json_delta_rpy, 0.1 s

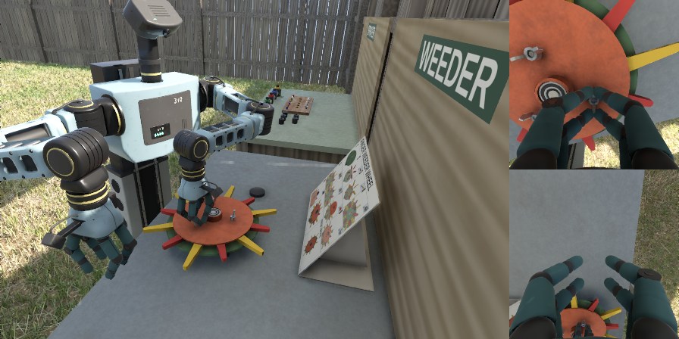R 433 -408 198, 2 -1 -100, -92 -39 -1, 30, tips 19 -23 131, 19 23 131, -19 23 131, -19 -23 131. L 362 -125 105, 0 0 -100, 7 -100 0, 0, tips 18 6 130, 19 -8 131, -19 -7 130, -19 7 130. Base. Camera 898 -578 619, -53 71 -46, 79 61 3

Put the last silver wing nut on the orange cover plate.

{"right": {"grip": 0.26}, "left": {"thumb": {"thumb_x": 0.2, "thumb_y": 20.0, "thumb_z": 10.2}, "index": {"index_x": 0.0, "index_y": -29.0, "index_z": 19.6}, "middle": {"middle_x": 0.0, "middle_y": -26.5, "middle_z": 18.8}, "ring": {"ring_x": 0.0, "ring_y": 28.3, "ring_z": 18.6}}}
